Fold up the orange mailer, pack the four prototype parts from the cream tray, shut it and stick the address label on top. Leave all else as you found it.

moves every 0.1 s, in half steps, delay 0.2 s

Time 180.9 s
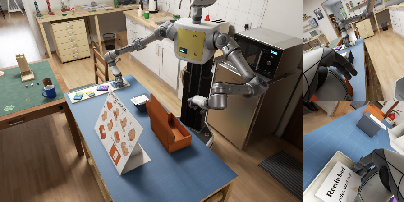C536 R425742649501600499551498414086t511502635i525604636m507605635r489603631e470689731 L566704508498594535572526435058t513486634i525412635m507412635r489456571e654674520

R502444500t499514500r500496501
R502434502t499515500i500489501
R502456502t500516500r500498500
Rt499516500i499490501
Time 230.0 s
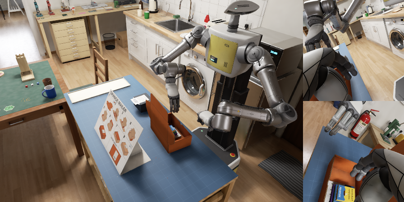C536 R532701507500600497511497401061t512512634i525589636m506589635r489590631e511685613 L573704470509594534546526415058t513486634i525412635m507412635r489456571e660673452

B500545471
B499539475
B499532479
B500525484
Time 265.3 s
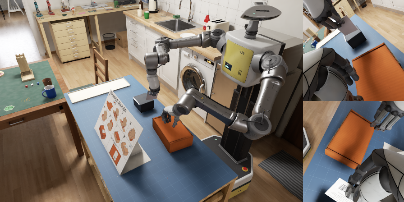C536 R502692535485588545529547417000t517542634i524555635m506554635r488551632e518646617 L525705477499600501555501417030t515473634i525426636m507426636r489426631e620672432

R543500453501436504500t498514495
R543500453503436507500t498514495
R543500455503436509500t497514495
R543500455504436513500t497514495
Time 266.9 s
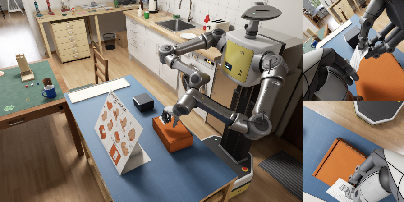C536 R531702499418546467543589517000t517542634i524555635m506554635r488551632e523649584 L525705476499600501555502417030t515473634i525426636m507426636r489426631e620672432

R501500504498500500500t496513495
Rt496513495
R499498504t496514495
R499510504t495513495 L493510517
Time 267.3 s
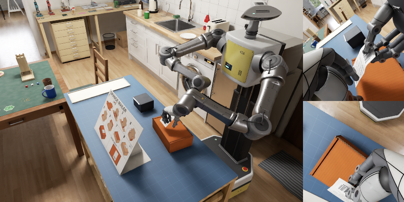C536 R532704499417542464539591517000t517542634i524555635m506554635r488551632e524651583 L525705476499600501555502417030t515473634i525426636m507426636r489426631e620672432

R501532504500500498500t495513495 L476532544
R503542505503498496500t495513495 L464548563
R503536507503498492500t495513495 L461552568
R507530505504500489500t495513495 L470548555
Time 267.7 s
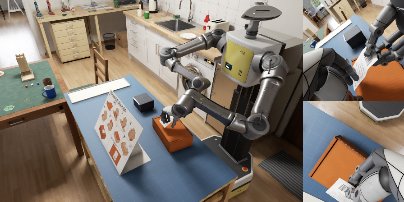C536 R532708499417543464540590517000t517542634i524555635m506554635r488551632e524653584 L523708480499600502555502417030t515473634i525426636m507426636r489426631e617674435

R509526506506500487500t495513495 L484538532
R508518503506500489500t495513495 L496532513
R506508501t495513495 L501530504
Rt494513495 L504522503
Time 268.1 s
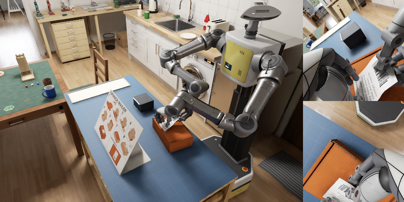C536 R533716500421550466546586520000t517542634i524555635m506554635r488551632e525656584 L516719491500600501555501417030t515473634i525426636m507426636r489426631e611680443

Rt494513495
Rt497507498i500497499m500497499
R501498504t500501500i500501500m500499500
R503498505t500499500m500500499r500501500
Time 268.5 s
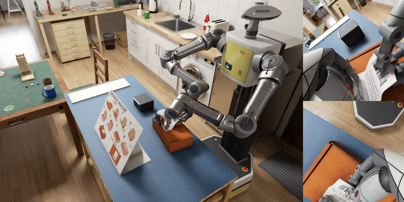C536 R534717500422553466548585521000t517542634i524554635m506555635r488551632e525657584 L516723491499600501555501417029t515472634i525426636m507426635r489426631e611682444

R503498505i500501500m500501499
R505498505t500499499i500501500r500502500
R505498505i500502500m500501500r500502500
R507500505t499495500i500506500m500505500r500506500 Lm500499500
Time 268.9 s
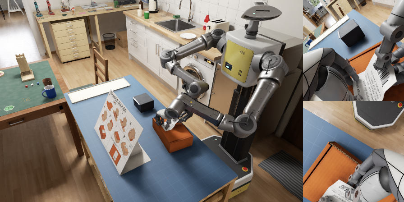C536 R534717500422553466548585521000t517541634i524556635m506556635r488552632e525657584 L516723491499600501555501417029t515472634i525426636m507426635r489426631e611682444

R511500506t499492501i500511500m500512500r500512500
R515500507t499494501i500512500m500512499r500510500
R515500509i500509499m500509498r500509500
R517498509i501505499m500502500r500505500
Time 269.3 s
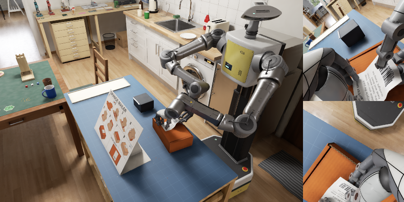C536 R535718500422553466548585521011t516536634i524563635m506564636r488558632e525657584 L516723491499600501555501417030t515472634i525426636m507426635r489426631e611682444

R519498509i501502499m500498500
R519500509i501499500m500496501 Lt499503501
R519500509i500496501m500496500
R515500509i500495501m500498500
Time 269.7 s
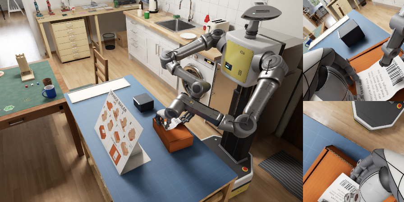C536 R538718502422553466548585521022t516533634i525572634m506571635r488568632e525658584 L516723492499600501555501417028t515471634i525426636m507426635r489426631e611682444

Lt499504501
R502500502
hold
Lt499505501
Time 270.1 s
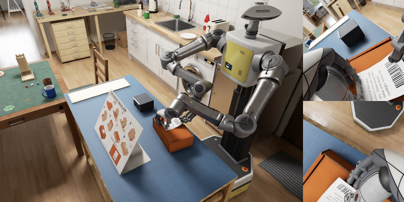C536 R541718503422553466548585521018t516533634i525568635m506567635r488568632e526659584 L516723492499600501555501417028t515471634i525426636m507426635r489426631e611682444

hold
hold
R498500500
Lt499505500
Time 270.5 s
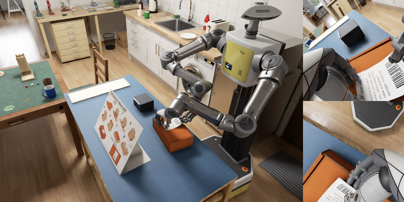C536 R541718503422553466548585521018t516533634i525567635m506567635r488568632e526659584 L516723492499600501555501417029t515471634i525426636m507426635r489426631e611682444

Lt499506500
R500498502
Lt499506501
R501496506 Lm500501500
R506480525 Lt499504501i500501500
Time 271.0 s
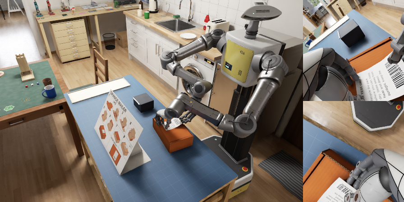C536 R541719503422553466548585521018t516533634i525567635m506567635r488568632e526659584 L516723492499600501555501417030t515472634i525426635m507426635r489426631e611682444

R506464548500502498500 Lt500496499i500503499m500502499
R491462549500512488500 Lt500491498i500506498m500503499
R474468540502522480500 L504504503t500491498
R468472529503528474500 L517504509t499503501i500497501m500498501
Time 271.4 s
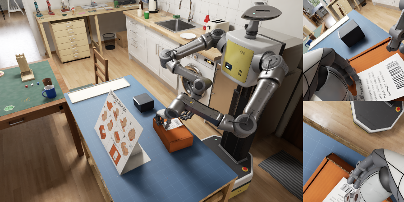C536 R541715508422553467549585521018t516533634i525567635m506567635r488568632e524657588 L516723492499600501555501417028t515471634i525427635m507427635r489426631e611682444

R468476519503532472500 L534502516
R471478513505534472500 L543502520t498510502
R472480511505534472500 L545502518t499507502m500497501
R472482511503532472500 L545502518t499506502i500499500
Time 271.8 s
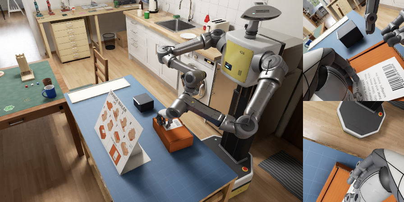C536 R535709515428567482567574511018t516533634i525567635m506567635r488568632e521653597 L519723493499600501555501417025t515469633i525428635m506428635r489426631e614683443

R471482513503532472500 L543504520t499504501m500499500
R469482513503532472500 L541502520m500501500
R472484511503530474500 L541498520t500501500
R484490507501518484500 L534480516t500499500
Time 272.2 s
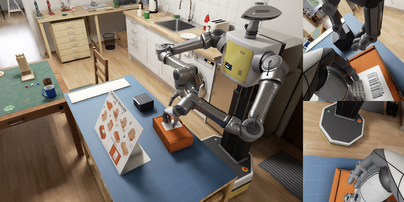C536 R529706519442582501582558494018t516533634i525567635m506567635r488568632e520651601 L528723497499600501555501417033t514475635i525426635m506425636r489426631e620686441

L524462504502500500500t501497499
R500498502500502500500 L527454474504498503500t501496499
L535456443506494503500
L539466418506492503500
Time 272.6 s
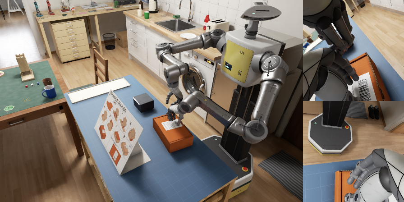C536 R526704520454588509587547483018t516533634i525567635m506567635r489568631e519651603 L535720499499600501556502417032t514475635i524427635m506426636r489426631e624686438

L541474406505492505500
L542476404507490505500
L543476406508490503500
L543476406506492503500
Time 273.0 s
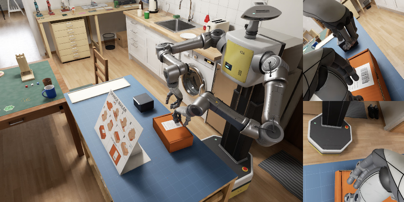C536 R526704520454588509587547482018t516533634i525567635m506567635r488568631e519651603 L542712483495600505560507420030t515473634i525426635m506426636r489426631e638681429

L541476406505492505500
L541476406507490505500
L538478413508490503500
L524486447
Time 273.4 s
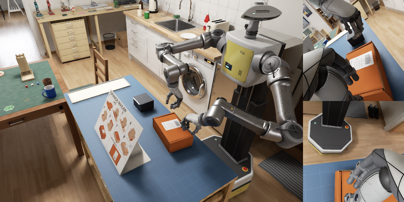C536 R526704520454588509587547482018t516533634i525567635m506567635r488568631e519651603 L551707461490599510565514425030t515473634i525426635m506426636r489426631e656675422

hold
hold
hold
hold
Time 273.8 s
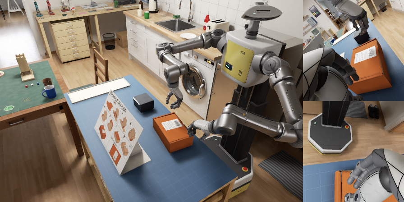C536 R526704520454588510587547482018t516533634i525567635m506567635r488568631e519651603 L557704449488598513568518429030t515473634i525426635m506426636r489426631e664671420

hold
R504498503 L504496503
hold
R501498504
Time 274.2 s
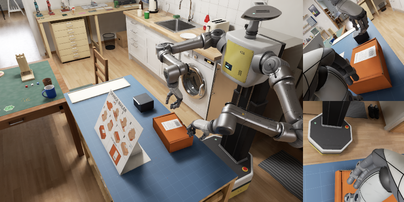C536 R526704520454588510587547482018t516533634i525567635m506567635r488568631e519651603 L556704449488598513568517429030t515473634i525426635m506426636r489426631e664671420

L501498504
hold
hold
R500488520498504498500t499497500i500504500m500504500r500504500 L512490492t499503500i500497500m500497500r500496500
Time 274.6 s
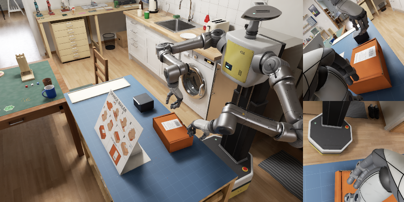C536 R526704520454588509587547482018t516533634i525567635m506567635r488568631e519651603 L557704450488598513568517429030t515473634i525426635m506426636r489426631e664671420

R499478538499508496500t499493500i500507500m500507500r500507500 L524482482t499507500i500493500m500493500r500493500
R498476546499508496500t498491500i500510500m500510500r500510500 L528478481t498510500i500490500m500490500r500490500
R498476546499508496500t498490500i500511500m500511500r500511500 L526478480t498511500i500489500m500489500r500490500
R498476546499510494500t498489500i500511500m500511500r500511500 L526482480500500500500t498511500i500489500m500489500r500489500
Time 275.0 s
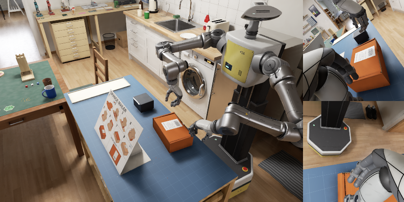C536 R526701525456589510587545479027t515529634i525572635m506572635r488573631e519650607 L560702447488598513568517429039t514477634i525421635m507421636r489420631e666669419

R496476544499510494500t498489500i500511500m500511500r500511500 L526482478t498510500i500490500m500490500r500490500
R496476544499510494500i500507500 L526480480i500494500
R496476546499510494500 L526480478
R496476546499510496500 L526480478
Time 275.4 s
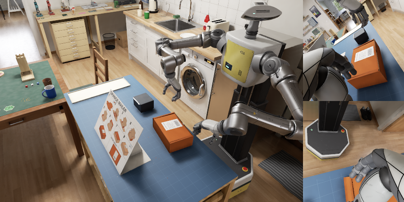C536 R525696535461591512587541472055t513516635i525586635m506586635r488587632e518647617 L565698441488598513568518429066t512490634i525408636m507408636r489407631e672665418

R498478542499508496500 L524480482
R499486526501506496500 L516488491
hold
R500500502
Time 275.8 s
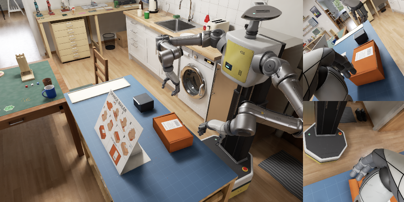C536 R524691544465593513586538466059t512514634i525588635m506589635r488589632e518645628 L570694437488598513568518429070t512492634i525406635m507406636r489405631e677662417

hold
hold
hold
L501496504
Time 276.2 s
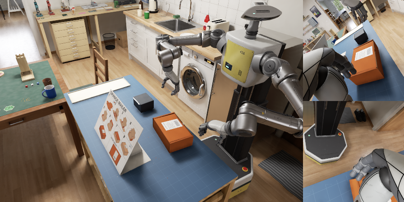C536 R524692544465593514586538466059t512514634i525588635m506589635r488589632e518644628 L571694436488598513568518429070t512492634i525406635m507406636r489405631e677661417

R501498504
hold
hold
hold
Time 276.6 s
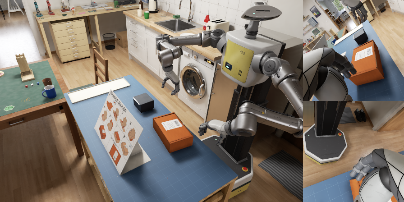C536 R524691544465593514586538466059t512514634i525588635m506589635r488589632e518644629 L571694437488598513568518429070t512492634i525406635m507406636r489405631e677661417

R501500504
hold
hold
hold
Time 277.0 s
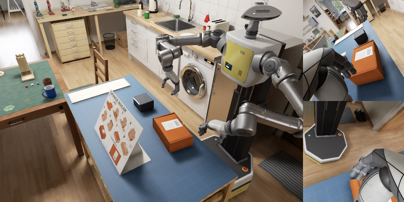C536 R524692544465593514586538466059t512514634i525588635m506589635r488589632e518644629 L571694437488598513568518429070t512492634i525406635m507406636r489405631e677661417

hold
hold
hold
hold
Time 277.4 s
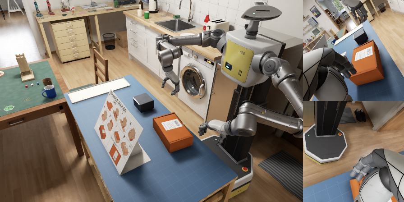C536 R524692544465593514586538466059t512514634i525588635m506589635r488589632e518644629 L571694437488598513568518429070t512492634i525406635m507406636r489405631e677661417

done
